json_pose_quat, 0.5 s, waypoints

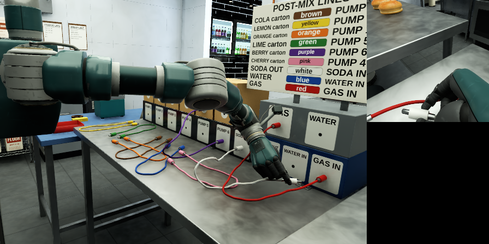R 666 -304 872, 43 -47 -77, -73 -68 1, 4, tips 15 32 125, 17 58 126, 7 45 63, -10 43 56, -22 42 51. Base. Camera 47 -753 1195, 50 84 -23, 86 -50 3
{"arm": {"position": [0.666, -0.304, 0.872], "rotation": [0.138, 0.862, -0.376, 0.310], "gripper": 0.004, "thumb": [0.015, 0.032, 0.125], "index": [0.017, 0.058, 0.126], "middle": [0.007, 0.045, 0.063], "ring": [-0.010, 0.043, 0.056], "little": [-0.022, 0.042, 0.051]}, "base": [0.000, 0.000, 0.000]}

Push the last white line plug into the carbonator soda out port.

{"arm": {"position": [0.666, -0.299, 0.924], "rotation": [0.128, 0.876, -0.344, 0.313], "gripper": 0.000, "thumb": [0.016, 0.045, 0.121], "index": [0.018, 0.045, 0.122], "ring": [-0.011, 0.044, 0.056], "little": [-0.021, 0.041, 0.051]}}
